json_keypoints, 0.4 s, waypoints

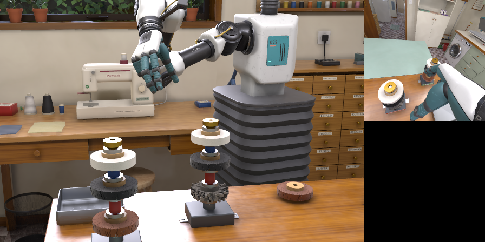R 506 -562 347, 26 31 -92, 76 -65 0, 96, tips 15 -12 123, 23 106 124, 6 106 125, -10 40 66, -22 39 60. Base. Camera 1610 -899 551, -92 31 -25, 32 95 0
{"arm": {"points": [474.7, -599.2, 456.9, 461.9, -524.7, 347.1, 550.2, -600.0, 347.1], "thumb": [15.1, -12.3, 123.0], "index": [23.2, 105.5, 124.3], "middle": [5.9, 106.3, 125.3], "ring": [-10.0, 40.1, 66.1], "little": [-21.6, 38.5, 60.2]}, "base": [0.0, 0.0, 0.000]}

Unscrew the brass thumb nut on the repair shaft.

{"arm": {"points": [507.7, -597.4, 427.6, 495.6, -503.5, 333.9, 574.6, -585.8, 312.9], "thumb": [14.9, -12.0, 123.1], "index": [23.1, 105.6, 124.2], "ring": [-10.1, 40.2, 66.0], "little": [-21.3, 38.5, 60.1]}, "base": [0.2, -0.3, 0.000]}
